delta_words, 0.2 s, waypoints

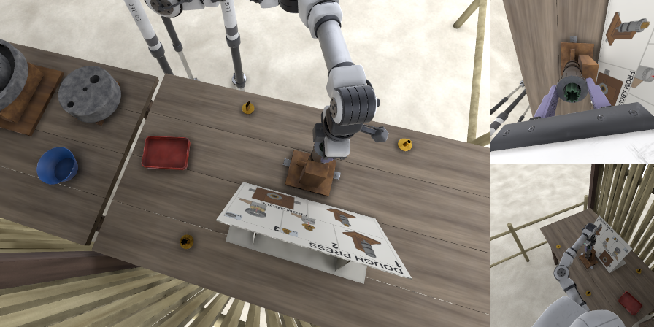R 162 689 243, -1 100 0, -2 0 -100, 53. Base. Camera 901, -6 96 28, 100 6 0

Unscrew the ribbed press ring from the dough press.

R near 1 ccw 21 close 10 B500500500
